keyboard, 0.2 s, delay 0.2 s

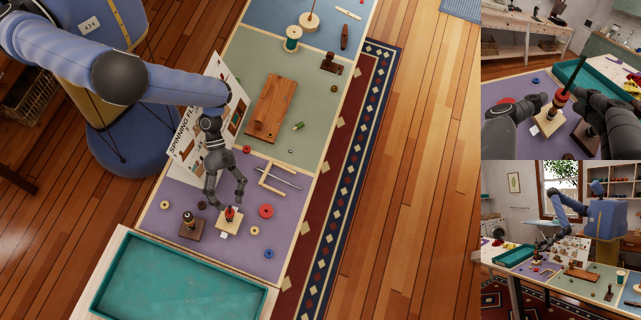R 5 1261 348, 23 48 -85, -88 -27 -39, 44, tips 0 -34 177, 15 32 178, -15 33 179. Base. Camera 1430, 3 93 36, 100 -3 0

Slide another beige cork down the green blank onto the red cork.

> d3 r18 s36 e1 x1
